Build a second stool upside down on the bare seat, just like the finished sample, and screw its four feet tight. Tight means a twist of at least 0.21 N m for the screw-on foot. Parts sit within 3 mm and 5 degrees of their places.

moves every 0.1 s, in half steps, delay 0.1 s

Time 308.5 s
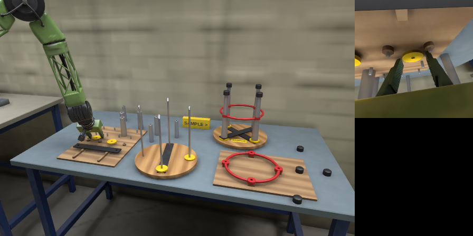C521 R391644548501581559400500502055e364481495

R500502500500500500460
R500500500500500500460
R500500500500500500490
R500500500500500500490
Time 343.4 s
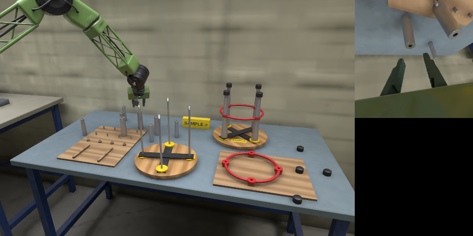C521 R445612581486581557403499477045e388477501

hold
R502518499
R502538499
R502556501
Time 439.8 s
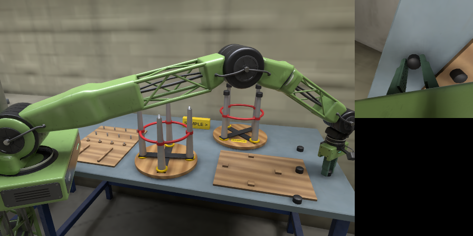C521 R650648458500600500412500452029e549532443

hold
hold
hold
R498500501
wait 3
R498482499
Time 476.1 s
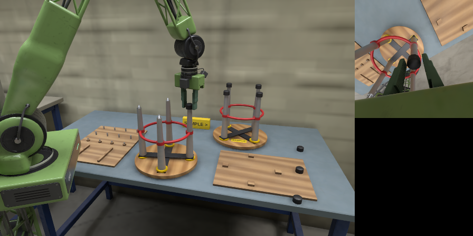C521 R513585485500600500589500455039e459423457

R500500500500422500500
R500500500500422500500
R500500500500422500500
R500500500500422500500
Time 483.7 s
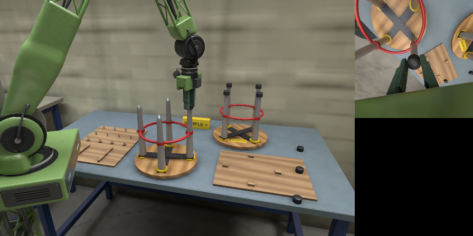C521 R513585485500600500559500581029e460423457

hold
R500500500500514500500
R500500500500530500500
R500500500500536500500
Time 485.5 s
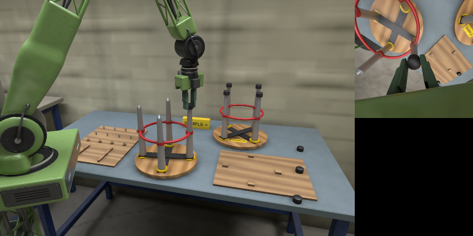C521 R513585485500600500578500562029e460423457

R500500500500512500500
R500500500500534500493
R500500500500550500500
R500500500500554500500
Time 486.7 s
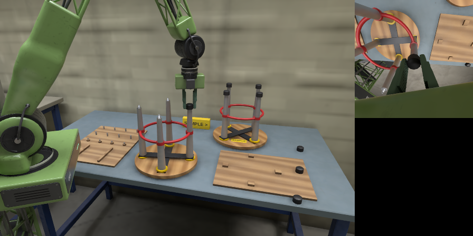C521 R513585485500600500600500506029e460423457

hold
R500500500500514500500
R500500500500530500500
R500500500500536500500
R500500500500534500500
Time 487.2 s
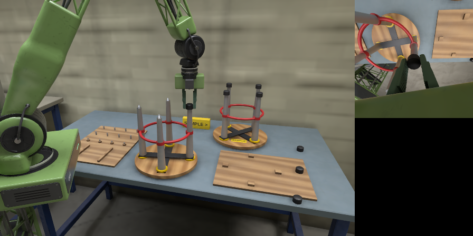C521 R513585485500600500600500492029e460423457

R500500500500520500500
hold
R500500500500504500504
hold
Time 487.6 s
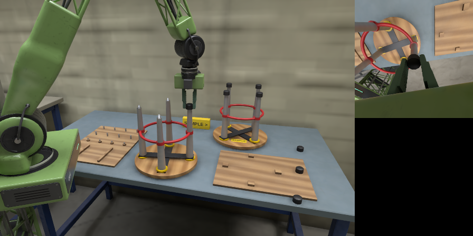C521 R513585485500600500598500481028e460423457

hold
hold
R500498500500500500515
R500498500500500500508
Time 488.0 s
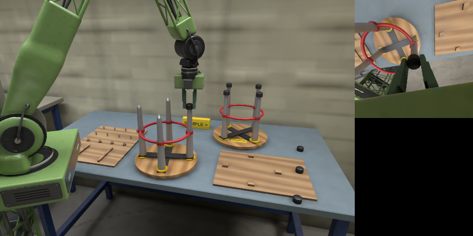C521 R513585485500600500598500480031e460423457

R500500500
hold
R502488499
R502466501
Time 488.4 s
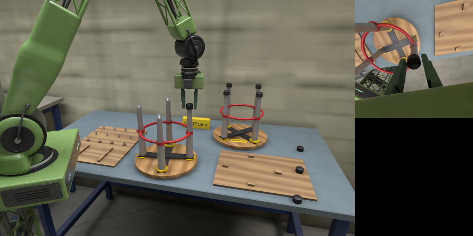C521 R513584485500600500598500480036e459422456

R516450504500494500500
R541444507500486500500
R569456510500478500507
R593478513500466500500
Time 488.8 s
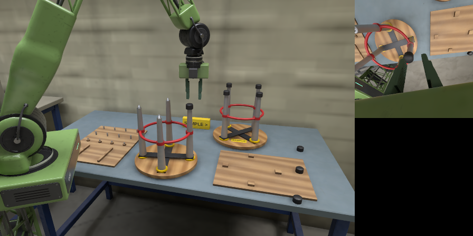C521 R519574486500600500599500488036e455420454

R605500518500456500500
R607512518500452500500
R604518516499452498500
R604526516499452498500
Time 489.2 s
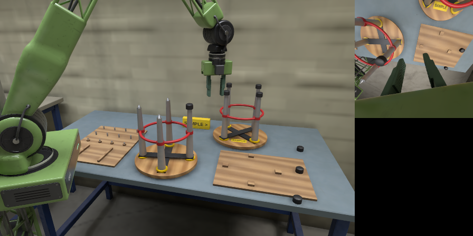C521 R545574490500600500597500526043e471429457

R602530517500450500500
R602532517500450500500
R602534515501452498500
R600536516501452498500
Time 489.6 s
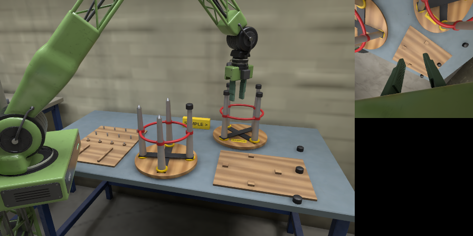C521 R568581494499600500580501560043e488442460

R600538516501450498500
R599542518499450498500
R598544516499452498500
R598544516500452500500
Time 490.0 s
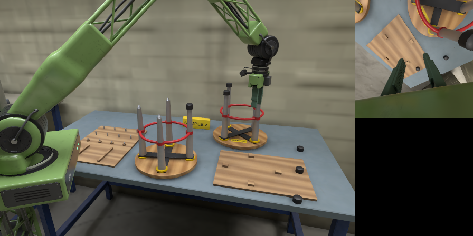C521 R590590498500600500552501586043e503458464

R597546514502452499500
R596550515501452498500
R594550515501450498500
R592552518499450498500
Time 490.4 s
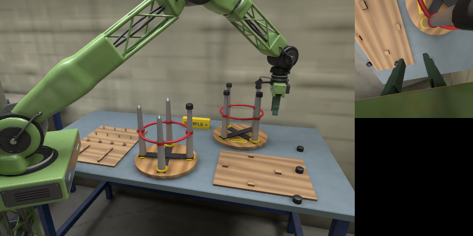C521 R609599501499600500521500598043e515473466

R592556516499452498500
R589560514501452498500
R587564513501452498500
R582568512499454498500
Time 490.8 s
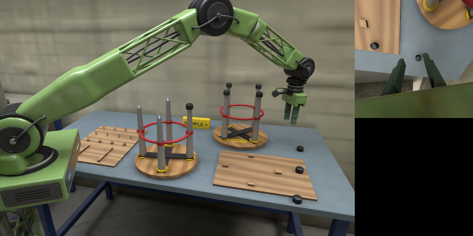C521 R629611504500600500483500599043e529496469

R574578512500460500500
R563590511502468499500
R546590510501478498500
R523572506499488498500
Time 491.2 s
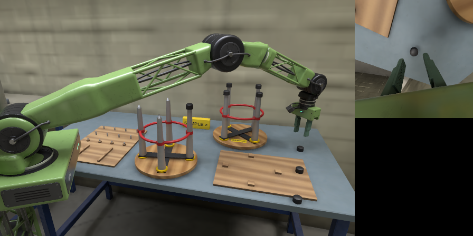C521 R645631507499600500454500589043e542531471

R507544502
hold
R500502500
hold
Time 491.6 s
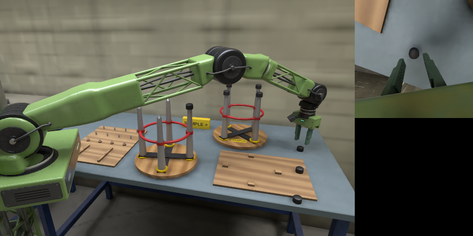C521 R646637507500600500453500588043e543536472

hold
R501520502
R501540502502498499500
R500548500
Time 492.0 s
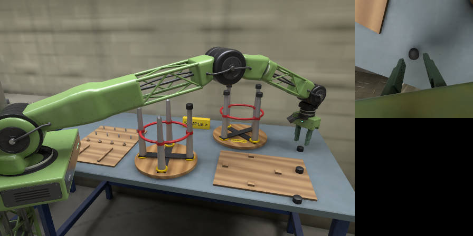C521 R646641508500600500452500588043e543539472

R498540499
R500530500
R500520500
R500508500
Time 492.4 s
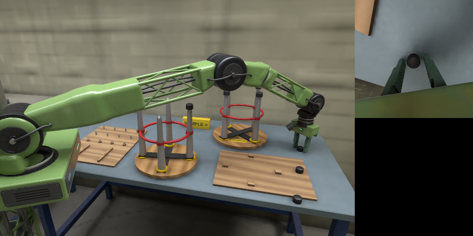C521 R646648507500600501452499588043e544543472

hold
hold
R500500500500500500460
R500500500500500500460
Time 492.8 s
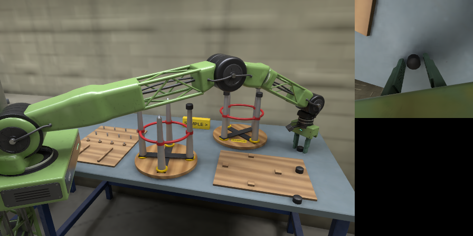C521 R646649507500600501452499588043e544543472

R500500500500500500460
hold
hold
hold
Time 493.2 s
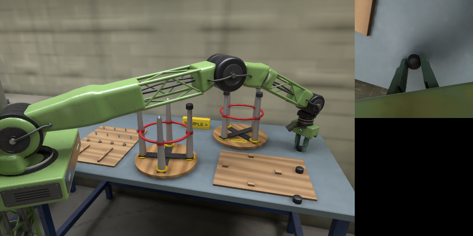C521 R646649507500600501452499588029e544543472

hold
hold
R500482500
R498458501
R489426499499494498500
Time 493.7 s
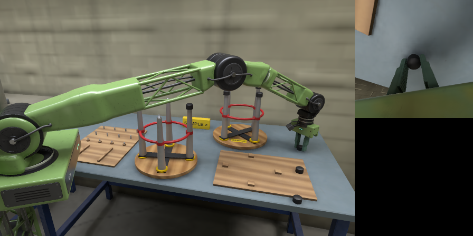C521 R646644507500600501452499588029e543540472

R479406500500486500500
R463396500500474500500
R449404498500462500500
R435410498499456502500
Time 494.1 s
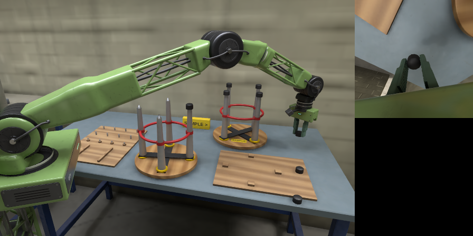C521 R640626507501600501439500579029e539523471

R429418497499452502500
R423428499501450502500
R416432497501452502500
R414440497498452501500
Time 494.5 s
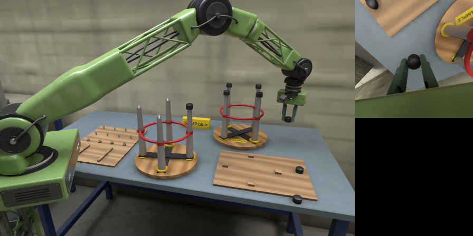C521 R623608506500600501415500552029e528496470

R412442498498450501500
R408446497501450502500
R406450497501452502500
R406454497499452502500
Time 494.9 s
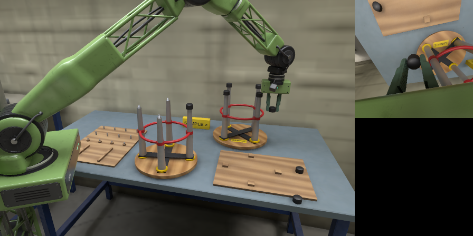C521 R603596506501600501401500516029e514473469

R403456496499452502500
R401460497501452502500
R401460497500450500500
R401464497498450501500
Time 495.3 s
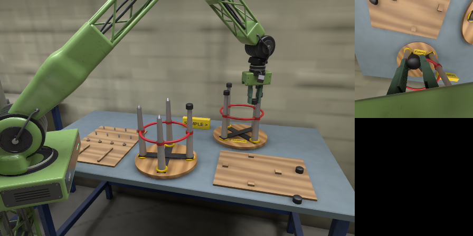C521 R581586505500600501402500479029e499455467

R399466497499452502500
R400470499501452502500
R398472498501452502500
R395474496499452502500
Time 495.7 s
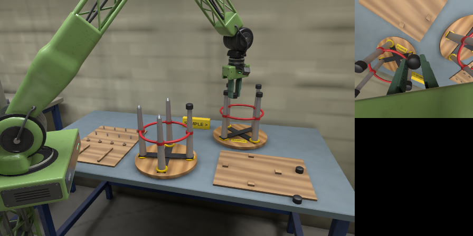C521 R556579504500600501420500440029e479438465

R396476498498454501500
R396480498500464500500
R401486497501474502500
R424498496501486502500
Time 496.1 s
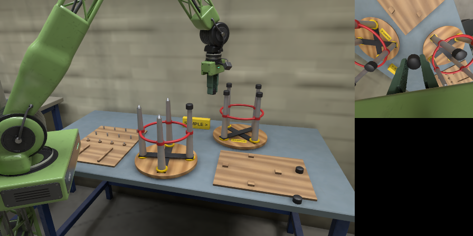C521 R533574503500600500440500420029e464427463

R452508499501494502500
R477506500
hold
hold
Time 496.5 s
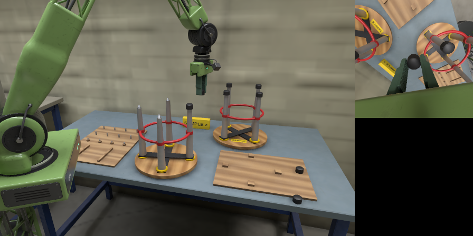C521 R526575502499600500442500418029e461425463

hold
hold
hold
B495502501
B484505505
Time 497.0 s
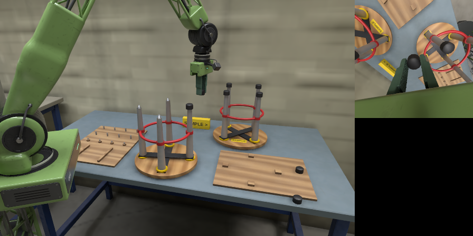C521 R526575502499600500442500418029e461425463

B470508510
B458512515
B453514517
B454514516
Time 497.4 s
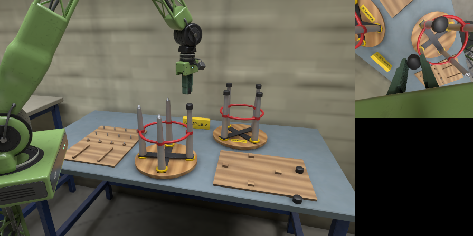C521 R508575508499600500445500416029e447425466

B462513513
B475509508
B490503503
hold
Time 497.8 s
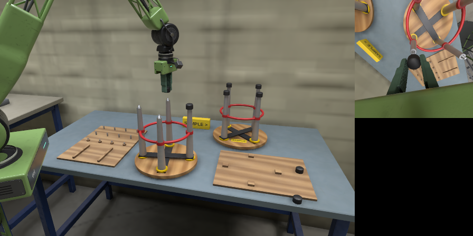C521 R489575514500600500448500415029e427425470

hold
hold
hold
hold
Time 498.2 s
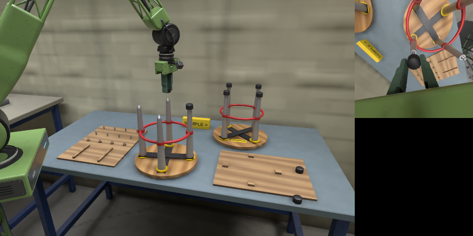C521 R490575514499600500448500415029e427425470

R500506500
R500512500
R502516501
R501516502499500498500
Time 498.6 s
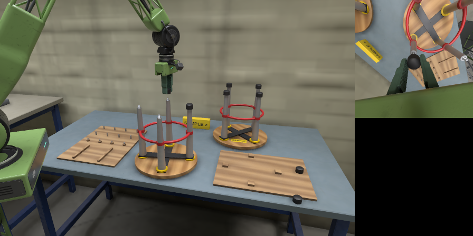C521 R490577514499600500448500415029e428426471

R500516500
R500514500
R500516500
R500516500
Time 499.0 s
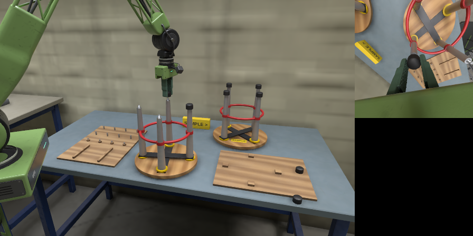C521 R490581514500600500448500415029e430428473

R500514500
R500512500
R500508500
hold
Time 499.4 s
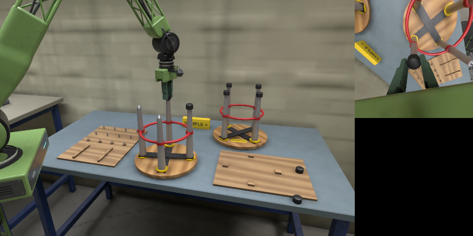C521 R490584514500600500448500415029e431429474

hold
hold
R500500500500534500500
R500500500500566500500
R500500500500576500500
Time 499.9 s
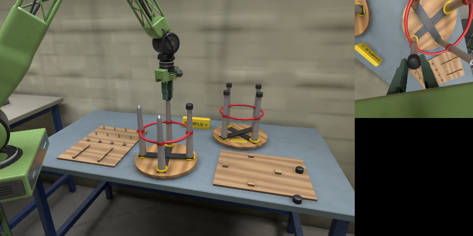C521 R490584514500600500433500425029e431429474

R500500500500578500500
R500500500500578500500
R500500500500578500500
R500500500500578500500
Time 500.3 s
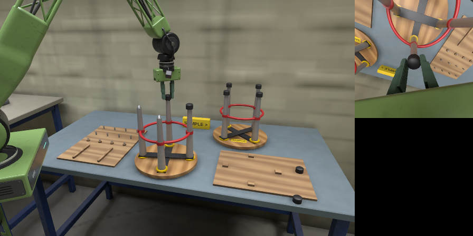C521 R490584514500600500405500469029e432429474

R500500500500578500500
R500500500500578500500
R498500501500576500500
R498500501500578500500
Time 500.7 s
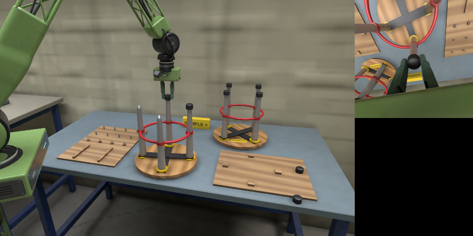C521 R490584514500600500404500529029e432429474

R500500500500580500500
R500500500500580500500
R500500500500580500500
R498500501500580500500
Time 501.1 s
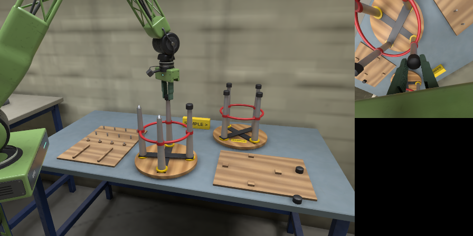C521 R490584514500600500444500583029e432429474

R498500501500580500500
R498500501500580500500
R498500501500582500500
R498500501500582500500
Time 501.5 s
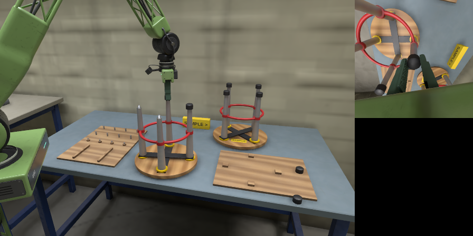C521 R490584514500600500503500600029e431429474

R498500501500580500500
R498500501500580500500
R498500501500580500500
R498500501500580500500
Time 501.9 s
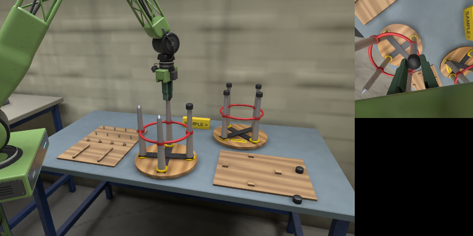C521 R490584514500600500555500584029e431429474

R498500501500582500500
R498500501500582500500
R498500501500580500500
R498500501500580500500
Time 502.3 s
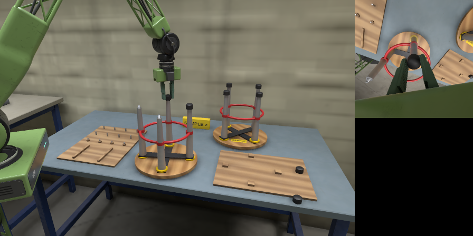C521 R490584514500600500594500535029e431429474

R498500501500580500500
R500500500500580500500
R500500500500580500500
R500500500500582500500
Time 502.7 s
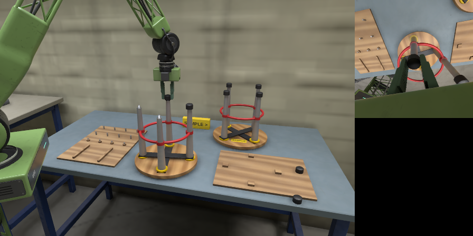C521 R490584514500600500597500474029e432429474

R498500501500566500514
R498500501500532500510
R500500500
hold
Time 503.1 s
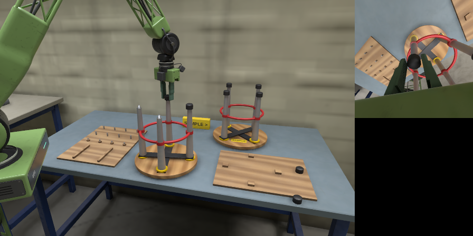C521 R490584514500600500575500434039e431429474

R500500500500484500500
R500500500500454500500
R500500500500430500500
R500500500500422500500
